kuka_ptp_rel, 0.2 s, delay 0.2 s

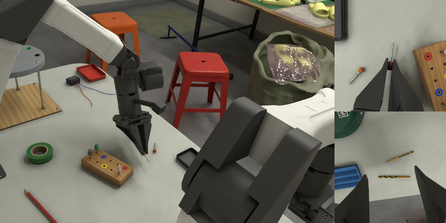R joints 0 28 71 84 90 0, 398 -296 114, -6 1 -100, -1 100 1, 75. L joints 19 24 103 47 62 100, 386 65 40, -8 -47 -88, -99 17 0, 9. Camera -17 -415 598, 57 59 -57, 76 -64 11

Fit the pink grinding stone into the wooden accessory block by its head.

L: PTP_REL {A1 0.77, A2 -2.08, A3 -1.09, A4 1.57, A5 2.04, A6 -7.84}
L: GRIP(4.1)
